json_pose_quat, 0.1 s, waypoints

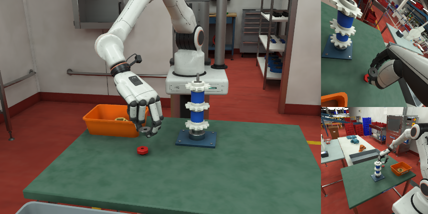R 671 -128 91, 0 0 -100, 61 80 0, 35, tips 21 38 177, 34 93 178, 9 95 178, -14 60 80, -31 59 72. Base. Camera 1603 39 517, -93 -11 -35, -11 99 -2
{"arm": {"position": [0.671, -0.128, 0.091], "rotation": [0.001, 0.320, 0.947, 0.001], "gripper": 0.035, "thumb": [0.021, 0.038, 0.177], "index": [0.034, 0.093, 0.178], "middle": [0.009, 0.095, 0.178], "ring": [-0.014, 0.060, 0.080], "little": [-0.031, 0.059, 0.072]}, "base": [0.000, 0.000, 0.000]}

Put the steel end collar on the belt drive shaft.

{"arm": {"position": [0.656, -0.106, 0.137], "rotation": [-0.001, 0.320, 0.948, 0.000], "gripper": 0.021, "thumb": [0.023, 0.063, 0.170], "index": [0.032, 0.082, 0.175], "middle": [0.009, 0.083, 0.174], "ring": [-0.014, 0.062, 0.079], "little": [-0.030, 0.059, 0.073]}}
